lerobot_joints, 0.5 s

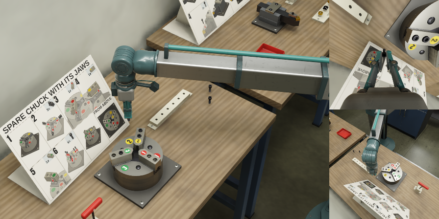R joints 60 91 223 219 0 -91 -9, 507 -779 141, 0 0 -100, 78 63 0, 11. Torso joints 687. Base. Camera 1376 56 1390, -55 -43 -72, -61 79 -1
{"j1.pos": 59.6, "j2.pos": 90.8, "j3.pos": 223.4, "j4.pos": 219.1, "j5.pos": 0.0, "j6.pos": -90.7, "j7.pos": -8.7, "grip.pos": 11, "t1.pos": 687.0, "forward.pos": 0.0, "left.pos": 0.0, "turn_left.pos": 0.0}

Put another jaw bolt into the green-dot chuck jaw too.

{"j1.pos": 51.0, "j2.pos": 93.1, "j3.pos": 235.2, "j4.pos": 231.1, "j5.pos": 0.2, "j6.pos": -93.1, "j7.pos": -7.6, "grip.pos": 0, "t1.pos": 687.0, "forward.pos": 0.0, "left.pos": 0.0, "turn_left.pos": 0.0}
